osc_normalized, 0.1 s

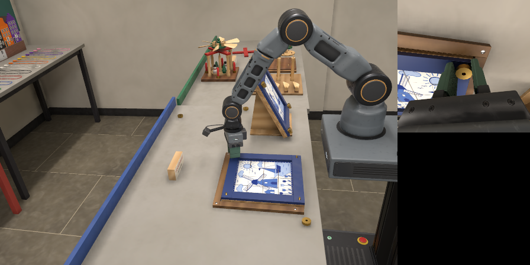R 505 43 42, 0 0 -100, 32 -95 0, 28. Base. Camera 344 1138 775, 22 -84 -50, -97 -21 -9

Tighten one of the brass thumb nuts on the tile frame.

[0.000, 0.000, 0.000, 0.000, 0.000, 0.000, 0.16, 0.000, 0.000, 0.000]
